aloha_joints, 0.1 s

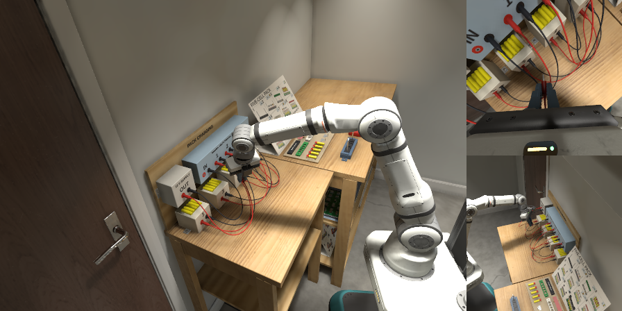R joints 8 19 89 -18 62 60, 619 -142 164, 16 -30 -94, -87 -49 1, 10. Torso joints 361. Base. Camera 454 681 821, 18 -81 -55, -98 -14 -12
[0.141, 0.326, 1.547, -0.318, 1.079, 1.045, 0.09, 0.361, 0.000, 0.000, 0.000]

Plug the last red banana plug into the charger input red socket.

[0.144, 0.352, 1.480, -0.270, 1.064, 0.856, 0.00, 0.361, 0.000, 0.000, 0.000]
